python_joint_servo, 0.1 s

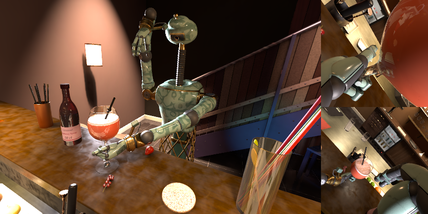R joints 170 7 62 36 -48 -112 27, 311 -110 396, 0 0 -100, 100 0 0, 81, tips 13 -10 103, 18 89 104, 3 90 105. L joints 84 -9 69 40 140 -13 -99, 589 -152 74, 29 -94 18, -87 -18 46, 0, tips 54 -81 67, 19 -40 55, 4 -40 51. Torso joints 780. Camera 934 243 388, -88 -36 -31, -39 92 5
right.servo_j([2.960, 0.116, 1.080, 0.629, -0.838, -1.959, 0.472])
right.gripper.move(0.081)
right.move_thumb(0.013, -0.010, 0.103)
right.move_index(0.018, 0.089, 0.104)
right.move_middle(0.003, 0.090, 0.105)
left.servo_j([1.467, -0.153, 1.209, 0.702, 2.450, -0.219, -1.724])
left.gripper.move(0.000)
left.move_thumb(0.054, -0.081, 0.067)
left.move_index(0.019, -0.040, 0.055)
left.move_middle(0.004, -0.040, 0.051)
torso.move(0.780)

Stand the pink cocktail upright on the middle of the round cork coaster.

right.servo_j([2.966, 0.118, 1.081, 0.634, -0.837, -1.960, 0.476])
left.servo_j([1.508, -0.146, 1.166, 0.736, 2.521, -0.232, -1.738])
left.move_thumb(0.054, -0.080, 0.067)
left.move_index(0.020, -0.041, 0.052)
left.move_middle(0.004, -0.042, 0.047)
